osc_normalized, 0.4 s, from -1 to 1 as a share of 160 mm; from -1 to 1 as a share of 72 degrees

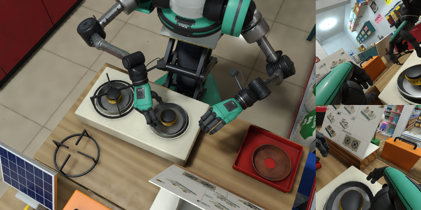R 549 49 171, -11 43 -89, 97 23 -1, 77, tips 15 1 124, 23 93 125, 6 93 125, -10 40 66, -21 39 59. L 549 228 201, 41 -39 -83, -69 47 -56, 14, tips 15 -32 124, 21 -61 125, 4 -61 126, -12 -62 121, -28 -64 109. Base. Camera 1040 279 1150, -46 -22 -86, -38 93 -3

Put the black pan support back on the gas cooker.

[0.004, -0.005, 0.000, 0.000, 0.000, 0.000, -0.76, -0.001, -0.032, 0.000, -0.004, 0.040, 0.003, -0.003, 0.025, 0.000, 0.001, -0.004, 0.097, 0.006, -0.013, 0.048, 0.000, 0.000, 0.000, 0.000, 0.000, 0.000, 0.71, 0.000, 0.000, 0.000, 0.000, 0.000, 0.000, 0.000, 0.000, 0.000, 0.000, 0.000, 0.000, 0.000, 0.000, 0.000, 0.000, 0.000, 0.000]
